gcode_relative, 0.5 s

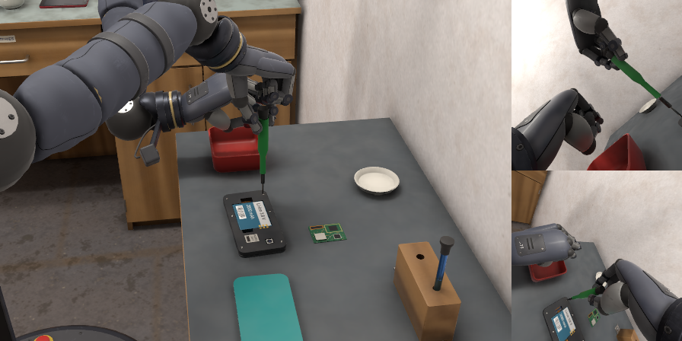R 460 -39 1019, 15 -3 -99, 65 76 7, 2, tips 16 35 124, 16 59 125, 6 45 63, -10 43 56, -22 42 50. L 460 76 963, 84 25 -49, -51 3 -86, 0, tips 21 -44 80, 18 -48 125, 6 -43 74, -10 -40 67, -22 -39 60. Base. Camera 509 -868 1489, -6 83 -56, 100 7 -1

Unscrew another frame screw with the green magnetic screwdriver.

T1 G91 G1 X-0.5 Y0.0 Z3.1 A0.0 B0.0 C0.0 S0.0
